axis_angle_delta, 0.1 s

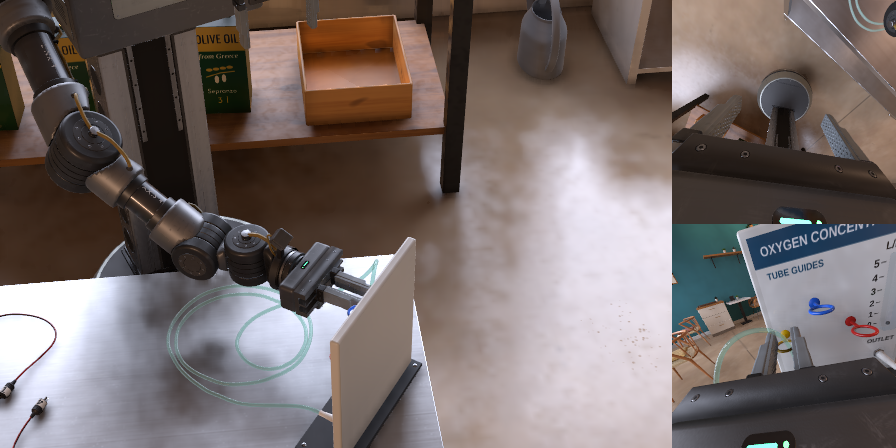R 815 17 140, 85 53 3, 53 -85 0, 19. L 375 97 331, 0 0 -100, 0 -100 0, 110. Camera 1767 -518 1299, -65 33 -68, 47 88 -2

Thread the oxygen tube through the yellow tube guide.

right position: -0.1 -0.1 0.0
left position: 0.0 0.0 0.0
